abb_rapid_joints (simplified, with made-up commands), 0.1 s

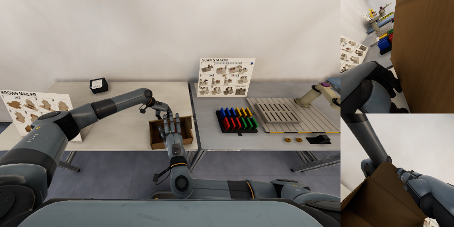R joints 14 39 -83 122 -70 -80 95, 387 3 185, 75 8 -65, 65 8 76, 29, tips 59 103 74, 33 144 95, 6 153 101, -22 145 96. L joints 55 42 -66 82 105 -50 -45, 568 38 73, -13 -11 -99, -17 98 -9, 30, tips 17 -23 124, 26 -70 125, 6 -70 124, -15 -70 121. Torso joints 724. Base. Head 0 51. Camera 126 0 673, 63 0 -78, 0 -100 0
T_ROB_R: MoveAbsJ [13.6,39.0,-83.0,122.1,-69.8,-79.9,94.9], v10, fine, tool0;
T_ROB_R: g_MoveTo 29.0;
T_ROB_R: Set_thumb [59.3,102.9,73.9];
T_ROB_R: Set_index [33.5,143.8,95.1];
T_ROB_R: Set_middle [5.6,153.0,101.2];
T_ROB_R: Set_ring [-22.0,145.0,96.2];
T_ROB_L: MoveAbsJ [54.8,42.2,-65.9,81.9,104.8,-50.3,-45.3], v10, fine, tool0;
T_ROB_L: g_MoveTo 30.2;
T_ROB_L: Set_thumb [16.8,-23.2,123.7];
T_ROB_L: Set_index [25.6,-70.4,125.0];
T_ROB_L: Set_middle [5.6,-69.6,124.2];
T_ROB_L: Set_ring [-14.7,-70.5,120.8];
Set_torso [723.7];
Set_base [0.0,0.0,0.0];
Set_head [0.1,51.2];

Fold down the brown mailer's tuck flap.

T_ROB_R: MoveAbsJ [12.8,39.4,-84.0,120.4,-72.0,-79.9,97.3], v100, fine, tool0;
T_ROB_R: g_MoveTo 27.7;
T_ROB_R: Set_thumb [55.5,103.7,73.9];
T_ROB_R: Set_index [33.3,142.6,96.6];
T_ROB_R: Set_ring [-21.9,143.6,97.7];
T_ROB_L: MoveAbsJ [54.8,42.2,-65.8,81.7,104.9,-50.3,-45.3], v10, fine, tool0;
T_ROB_L: g_MoveTo 29.9;
T_ROB_L: Set_thumb [16.5,-22.8,123.7];
T_ROB_L: Set_index [25.6,-70.6,125.0];
T_ROB_L: Set_middle [5.6,-69.6,124.1];
T_ROB_L: Set_ring [-14.8,-70.5,120.8];
Set_head [-0.1,51.2];
